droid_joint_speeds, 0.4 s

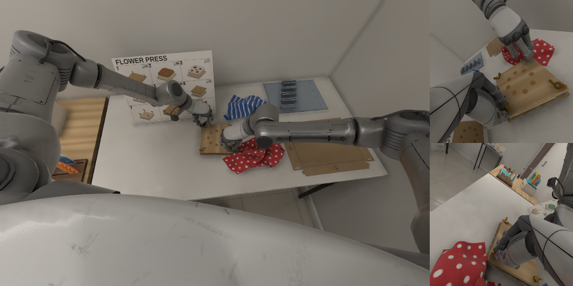R joints 58 37 -92 109 65 -35 -13, 467 14 53, 0 -1 -100, -13 99 -1, 0, tips 18 45 134, 25 53 134, 10 58 136, -11 47 60. L joints 65 53 -109 86 -39 13 104, 564 157 52, 0 0 -100, -32 95 0, 6, tips 17 -39 134, 26 -61 136, 6 -60 135, -11 -43 71. Torso joints 855. Base. Camera 119 13 735, 46 9 -88, 19 -98 0

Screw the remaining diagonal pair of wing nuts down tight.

[0.00, 0.00, 0.00, 0.00, 0.00, 0.00, 0.00, 1.00, 0.000, 0.000, 0.000, 0.000, 0.000, 0.000, 0.000, 0.000, 0.000, 0.000, 0.000, 0.000, 0.05, -0.48, 0.22, -0.93, -0.13, 1.81, -1.68, 1.00, 0.006, -0.061, -0.027, -0.005, 0.030, -0.014, -0.003, 0.028, -0.015, 0.000, 0.000, -0.012, 0.000, 0.000, 0.000, 0.000]
